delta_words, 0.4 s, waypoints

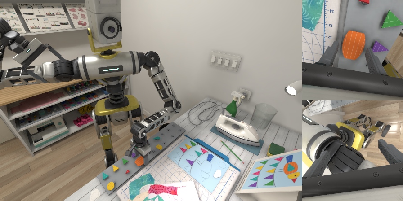R -431 225 605, 50 83 24, -54 52 -67, 110. L -66 692 490, 0 100 0, -68 0 73, 61. Base. Camera 1489, -1 54 84, 100 2 0

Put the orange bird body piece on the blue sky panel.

R right 0 L down 10 tipaway 0 close 16 B500500500
